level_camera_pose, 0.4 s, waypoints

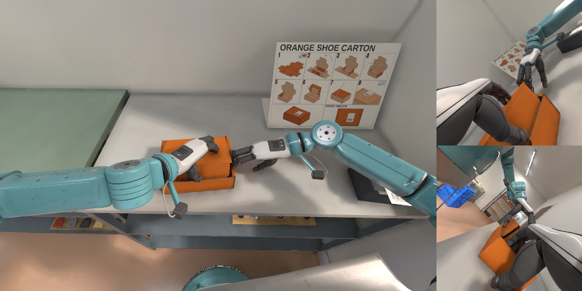R 80 462 282, -48 87 5, -87 -48 -9, 68, tips 15 5 125, 22 89 125, 4 89 125. L -33 421 267, 26 92 29, -50 38 -78, 70, tips 17 -5 125, 21 -91 126, 4 -89 126. Base. Head -10 52. Camera 1331, 0 79 62, 100 0 0
R520616320452587505413452491068t500500500i500500500m500500500 L492605317526592529450538422070t500500500i500500500m500500500 B500500500 E500500

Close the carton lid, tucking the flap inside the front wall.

R521619320456589505411456492053i500492500m500489500 L492605317526592529450538422054t497495500i500506501m500502500 E501500
